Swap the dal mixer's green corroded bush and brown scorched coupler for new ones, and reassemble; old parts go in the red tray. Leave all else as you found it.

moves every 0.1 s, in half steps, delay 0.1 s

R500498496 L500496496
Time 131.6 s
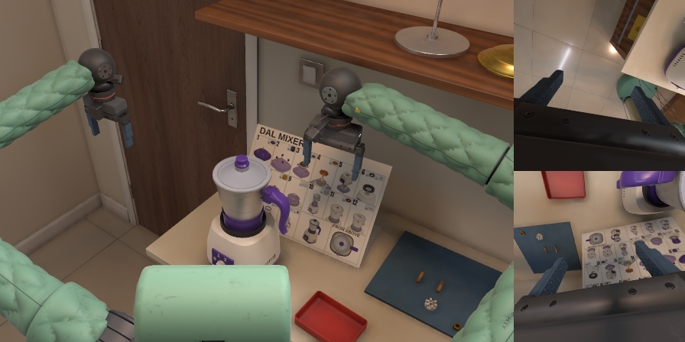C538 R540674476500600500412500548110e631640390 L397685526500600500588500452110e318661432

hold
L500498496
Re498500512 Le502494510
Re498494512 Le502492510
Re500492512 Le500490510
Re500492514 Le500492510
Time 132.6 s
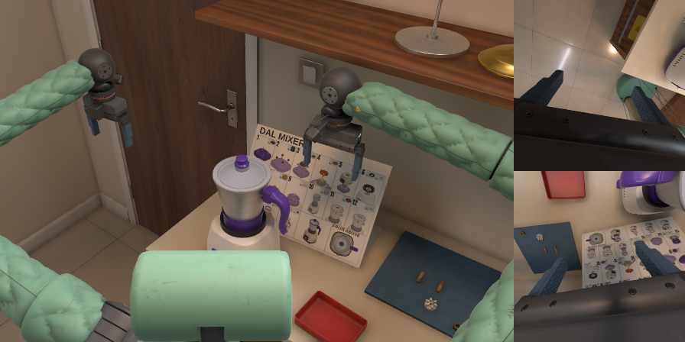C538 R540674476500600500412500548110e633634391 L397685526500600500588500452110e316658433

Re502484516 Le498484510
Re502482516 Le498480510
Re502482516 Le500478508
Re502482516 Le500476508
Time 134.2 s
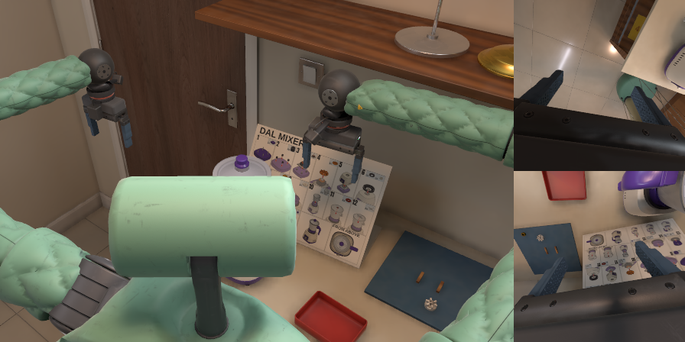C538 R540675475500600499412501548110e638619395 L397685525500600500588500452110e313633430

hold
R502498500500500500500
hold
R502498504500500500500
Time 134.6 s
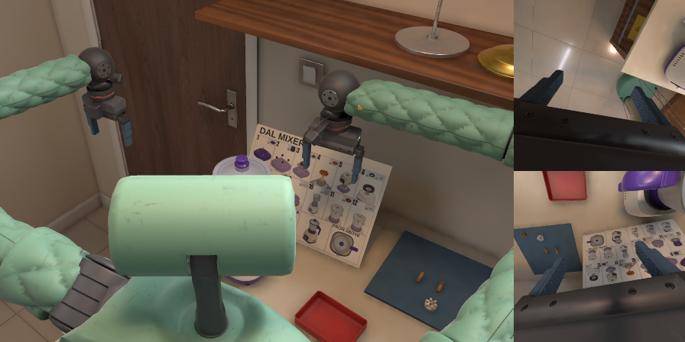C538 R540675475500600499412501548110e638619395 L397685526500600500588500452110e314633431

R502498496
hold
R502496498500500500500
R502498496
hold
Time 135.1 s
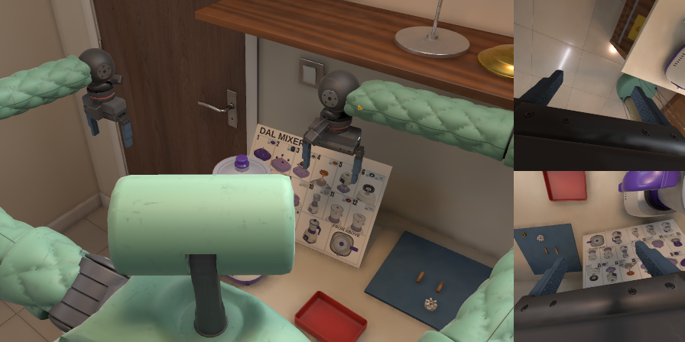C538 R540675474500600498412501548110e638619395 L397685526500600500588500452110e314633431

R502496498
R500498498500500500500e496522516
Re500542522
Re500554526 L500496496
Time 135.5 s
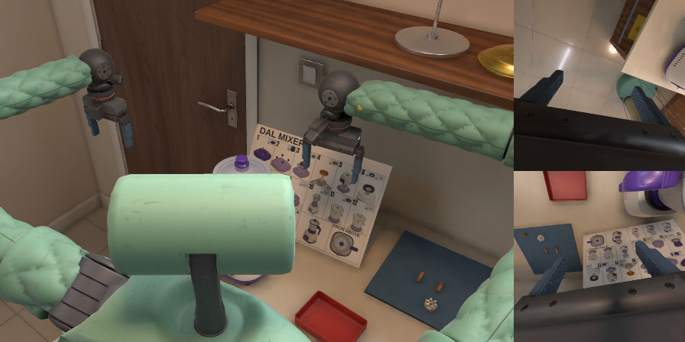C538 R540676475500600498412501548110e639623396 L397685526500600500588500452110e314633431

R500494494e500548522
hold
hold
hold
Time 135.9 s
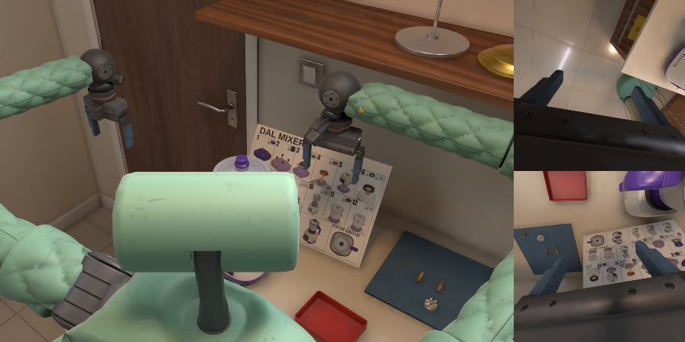C538 R540676474500600498412501548110e640628398 L397685526500600500588500452110e313631429

hold
R502498498 B498502499
B492508495
B484517490
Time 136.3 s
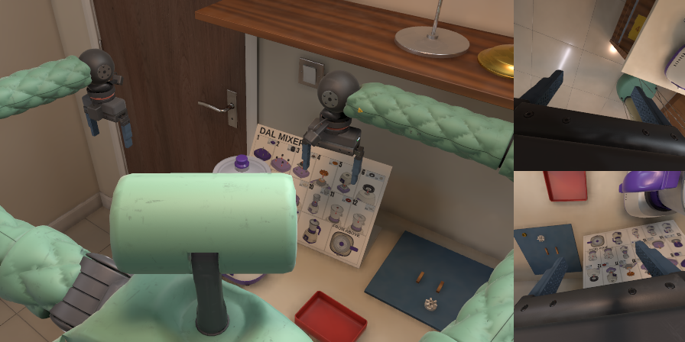C538 R540676474500600498412501548110e638629396 L397686526500600500587500452110e312632430

B474526485
B466534481
B460540478
B457544475
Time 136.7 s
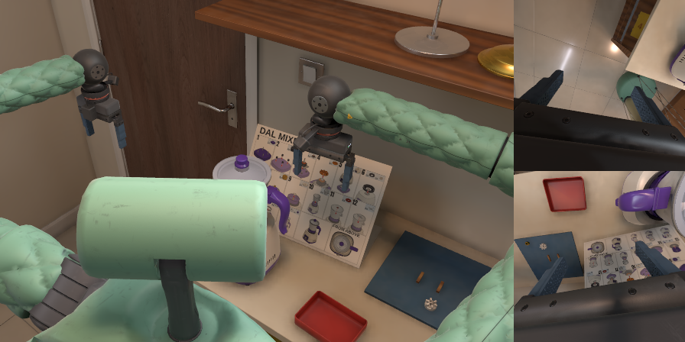C538 R530675466500600498415501552110e623628383 L389685525500600500585500448110e299630432

B455546474
B457544475
B459542476
B465535480
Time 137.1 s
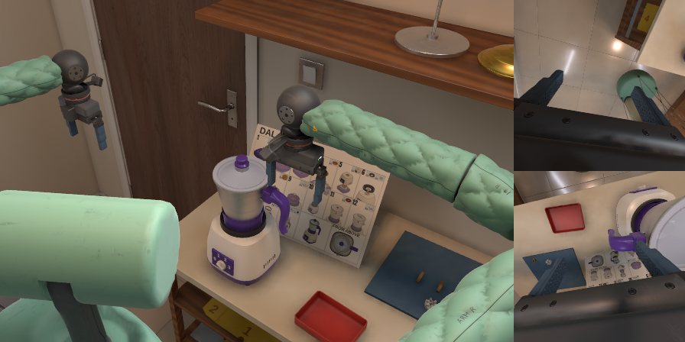C538 R514676455500600498419501558110e602629365 L379686524500600500581500441110e283632440

B470530483
B479521488
B489512494
hold
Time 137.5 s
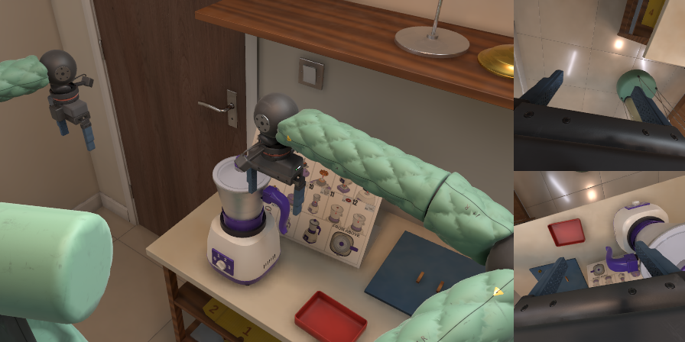C538 R505675449500600498421501562110e591629356 L372685524500600500578500438110e275633444

hold
hold
hold
hold
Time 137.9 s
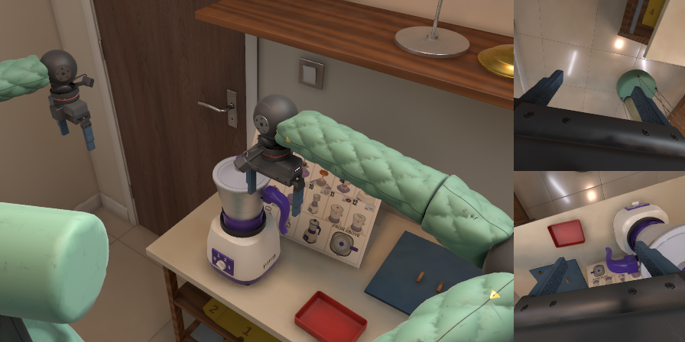C538 R506676450500600498421501562110e591629357 L374686525500600500578500438110e274632444

hold
hold
hold
hold
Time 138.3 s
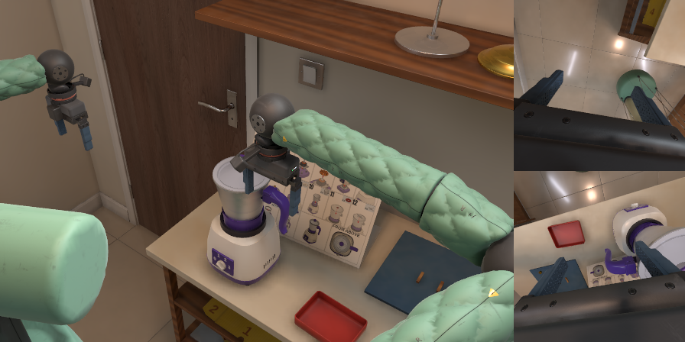C538 R504675449500600498421501562110e590628357 L372685524500600500578500438110e274632444

hold
L499496494 E497502
L497496494 E478512
E449529
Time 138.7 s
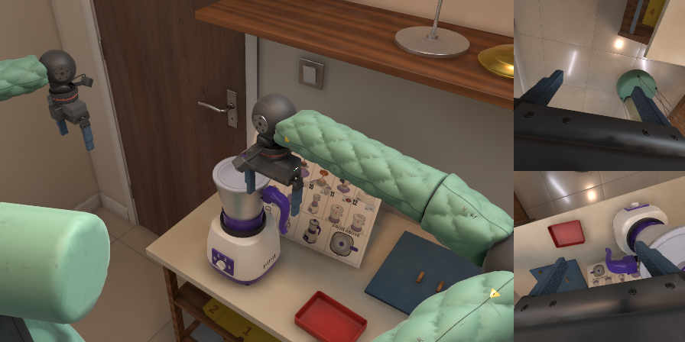C538 R505676449500600498421501562110e590628357 L373685524500600500578500438110e274631443

E420546
E407554
E417548
E446531
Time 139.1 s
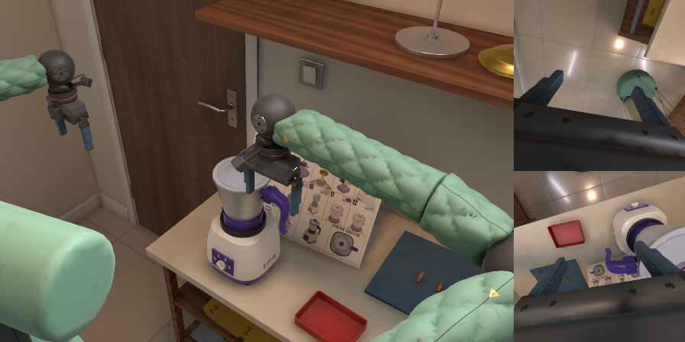C538 R505676449500600498421501562110e590628357 L372686524500600500578500438110e274632443

hold
hold
hold
hold
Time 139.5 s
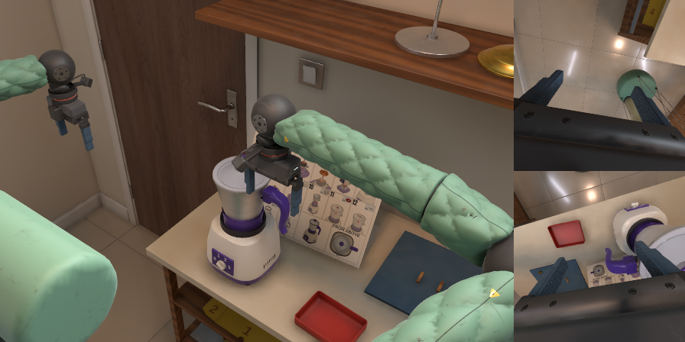C538 R505676449500600498421501562110e590628357 L372685524500600500578500438110e274632443

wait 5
L501498494
L504500495499500498500
L504500495e504534519
L505500494498500497500e503534518
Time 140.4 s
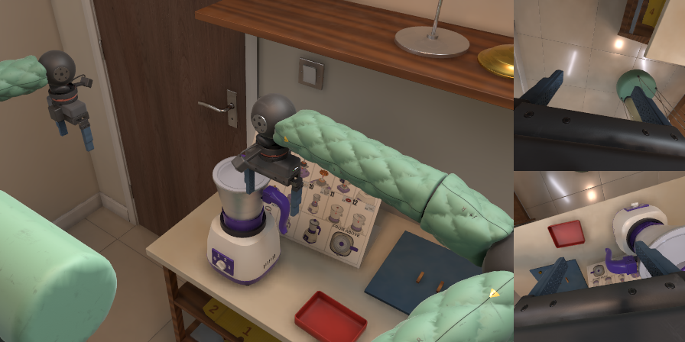C538 R505676449500600498421501562110e590628357 L373686524501600499578499438110e274633444

L505502494499500496500e502536516
L507502493499502496500e503536518
L509502491498502497500e504538519
L510504490497502495500e505540521
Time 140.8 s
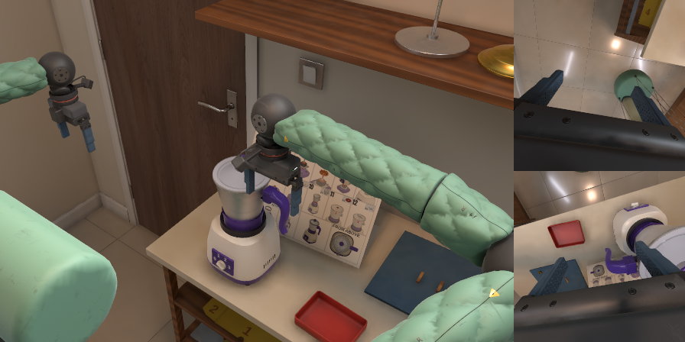C538 R505675449500600498421501562110e590628357 L374687523503600498578496437110e274636444

L511504492498500494500e504542519
L513504491498502494500e504544519
L515506490497502495500e506546523
L517504490497502495500e511544526
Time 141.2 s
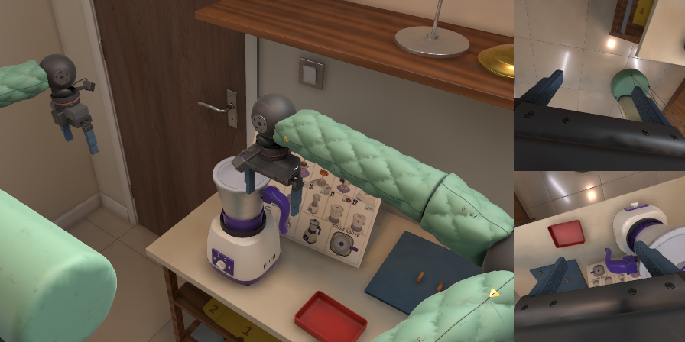C538 R505676449500600498421501562110e590628357 L377689522508600496577491436110e273642446

L520504490498502494500e510546525
L523504488497504492500e510548525
L526502489495504493500e513548528
L528504487495504493500e516546530
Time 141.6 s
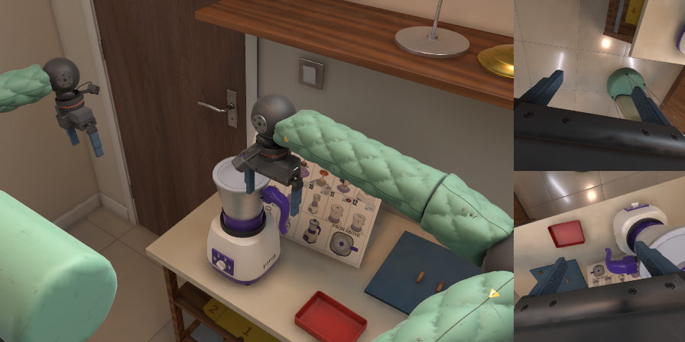C538 R505676449500600498421501562110e590628357 L381690521512599493575486435110e274648448

L531504488497504492500e515548528
L535502487497506492500
L538498488497506492500
L538500485495506493500
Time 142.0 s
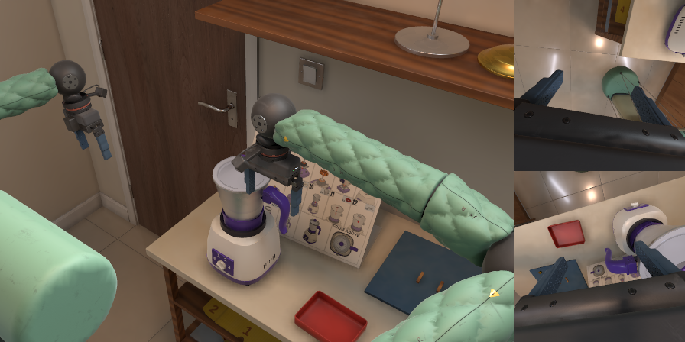C538 R505675449500600498421501562110e590628357 L388692519517598490572481433110e276654452

L541498485495508493500
L543494484497508492500
L546492485497508492500
L549490482497508492500
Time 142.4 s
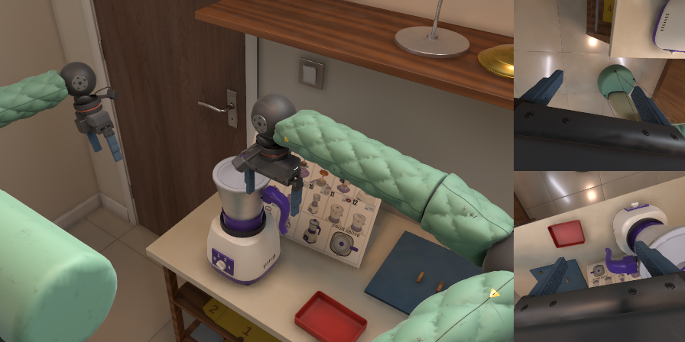C538 R505676449500600498421501562110e590628357 L397692516521597486567475430110e281660458

Re495508511 L550490481497510492500e536534541
L550488481498510494500e536526540
L558482478498512494500e542524546
L567478474498514494500e550522550
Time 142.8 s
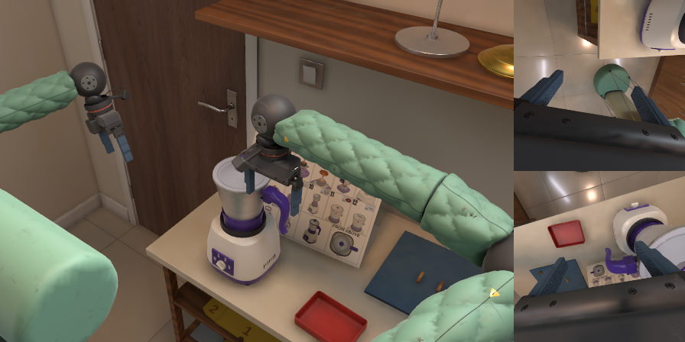C538 R505676449500600498421501562110e590629357 L406690513524595482561471427110e286665464

L563478475499512496500e548514547
L554478476499512496500e543508540
L553476475500512497500e546506541
L552472473500512497500e545502539
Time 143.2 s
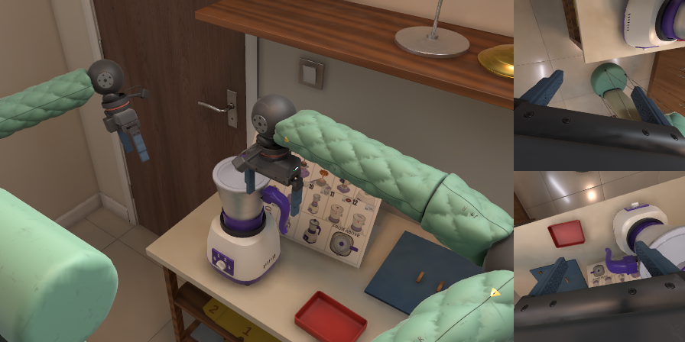C538 R505676449500600498421501562110e590629357 L420686509526594479553468421110e295666471

L552472473500512497500e548494540
L552470473502512499500e551490540
L551468471503512500500e549488538
Re497506510 L550466470503512500500e550484536
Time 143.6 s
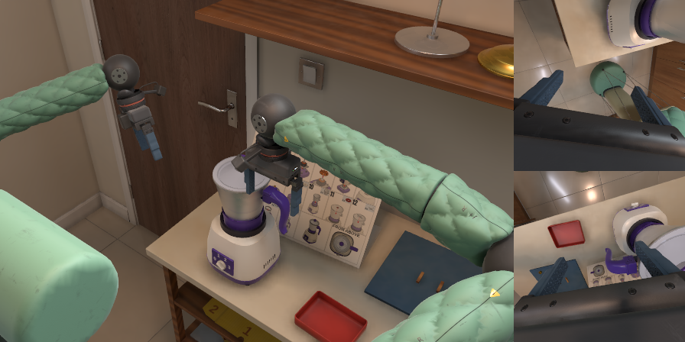C538 R505675449500600498421501562110e590628357 L431681504525594478545469417110e304664478

L548466471503512500500e550482533
L545466470503512500500e548476530
L542466470504512502500e547470528
L540464469504510502500e549470527
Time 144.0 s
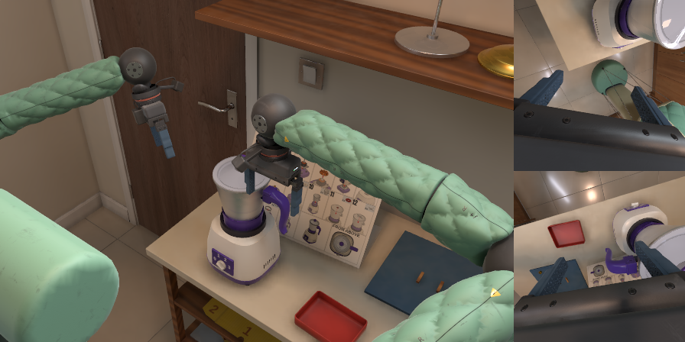C538 R505676449500600498421501562110e590629357 L442674497521595478537471412110e312658484

L538464468504510502500e547470525
L535466470507510503500e545468522
L532466470508510504500e543462519
L531466471505510504500e540458515
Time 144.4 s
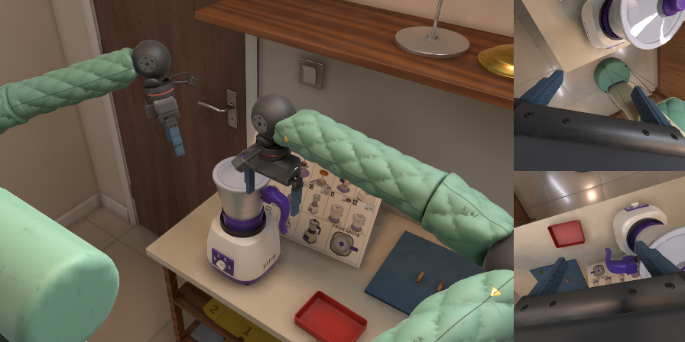C538 R505676449500600498421501562110e590628357 L449668492518596480532475408110e320650488

L528464470505508504500e539460514
L526464471508508504500e538458512
L522468472508508504500e537462511
L522468472506506505500e539458509
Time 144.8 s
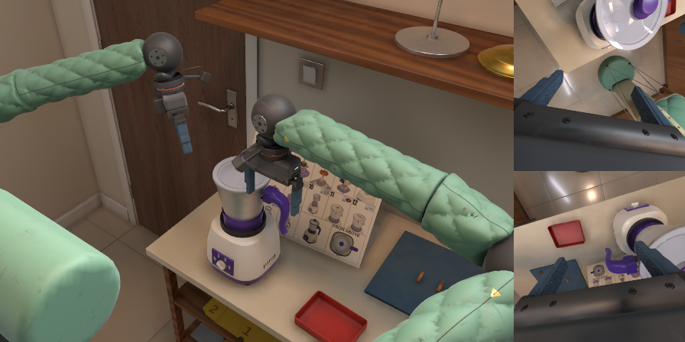C538 R505676449500600498421501562110e590628357 L454661487514598484527481406110e327641489

L520470473506506505500e533456506
L519470474508506504500e532458504
L514472475508504504500e528462502
L513474476506504505500e528464502
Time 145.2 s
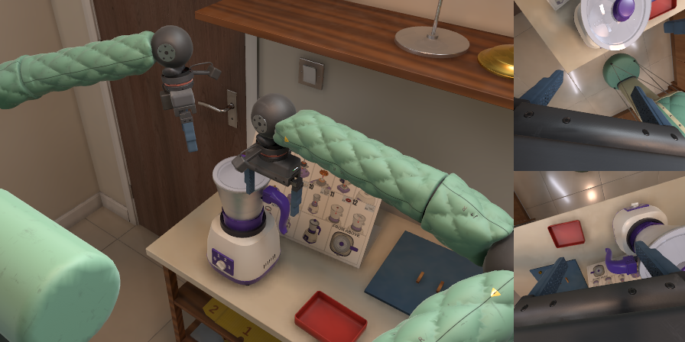C538 R505676449500600498421501562110e590628357 L459655482509599489523487404110e332631489

L509474479506504505500e526462499
L510474480506504505500e524464500
L509476481506502505500e523464498
L507478483505502504500e520468498
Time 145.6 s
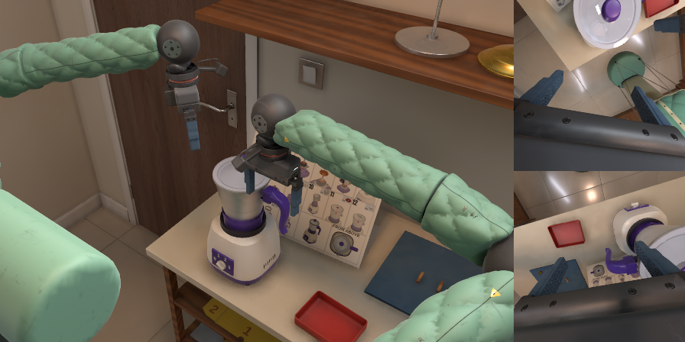C538 R505675449500600498421501562110e590628357 L461650478505600493521492403110e335623488

L506480484505502504500e519470496
L504482485505502504500e518474497
L505484487505502504500e519478499
L504484488504502502500e519482499
